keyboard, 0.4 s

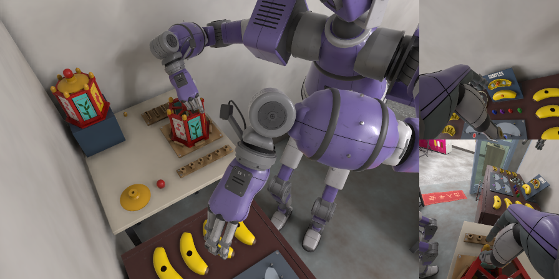R -88 670 745, 27 96 9, 25 3 -97, 12, tips 15 28 125, 15 66 126, 7 44 65, -10 42 59. L -7 516 259, 0 100 0, 58 0 82, 96, tips 15 12 123, 21 -106 124, 4 -106 125, -13 -107 122. Base. Camera 1632, -6 75 66, 100 8 0

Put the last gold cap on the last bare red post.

R> a47 r45 w21 k1 e4 j4 z3 middle 0 -2 4 ring 0 -1 4
